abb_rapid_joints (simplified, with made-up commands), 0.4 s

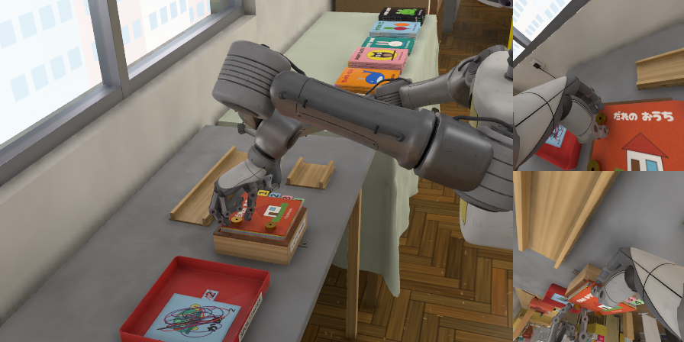R joints 42 51 -50 74 -58 68 -79, 624 -137 68, -1 100 2, -14 2 -99, 0, tips 18 44 132, 19 57 133, 7 48 68, -11 46 60. L joints 108 27 -109 93 -105 73 -57, 605 15 89, -1 -1 -100, -85 -52 1, 32, tips 15 -26 134, 26 -75 135, 7 -75 135, -11 -43 70. Torso joints 652. Base. Camera 139 1069 816, 32 -82 -47, -94 -34 -5
T_ROB_R: MoveAbsJ [42.0,50.7,-49.7,73.5,-57.5,68.2,-78.6], v10, fine, tool0;
T_ROB_R: g_MoveTo 0.0;
T_ROB_R: Set_thumb [17.8,44.5,131.5];
T_ROB_R: Set_index [18.6,57.0,132.8];
T_ROB_R: Set_middle [6.9,48.3,67.9];
T_ROB_R: Set_ring [-10.7,46.4,60.1];
T_ROB_L: MoveAbsJ [107.7,27.2,-109.4,92.9,-105.0,72.7,-56.6], v10, fine, tool0;
T_ROB_L: g_MoveTo 32.5;
T_ROB_L: Set_thumb [14.5,-26.0,134.2];
T_ROB_L: Set_index [25.6,-74.6,135.3];
T_ROB_L: Set_middle [7.1,-74.6,134.9];
T_ROB_L: Set_ring [-10.6,-43.2,70.2];
Set_torso [652.0];
Set_base [0.0,0.0,0.0];

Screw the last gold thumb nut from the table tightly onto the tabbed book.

T_ROB_R: MoveAbsJ [42.1,50.7,-49.7,73.7,-57.5,68.2,-78.4], v10, fine, tool0;
T_ROB_R: Set_thumb [25.8,75.4,114.5];
T_ROB_R: Set_index [23.1,32.0,118.7];
T_ROB_R: Set_middle [6.9,47.8,68.2];
T_ROB_R: Set_ring [-10.7,45.6,60.6];
T_ROB_L: MoveAbsJ [102.9,17.3,-108.4,67.3,-80.1,95.8,-27.4], v300, fine, tool0;
T_ROB_L: g_MoveTo 32.8;
T_ROB_L: Set_thumb [14.3,-25.7,134.1];
T_ROB_L: Set_index [25.6,-74.2,135.3];
T_ROB_L: Set_middle [7.1,-74.7,134.8];
T_ROB_L: Set_ring [-10.6,-43.5,71.1];
Set_torso [651.0];
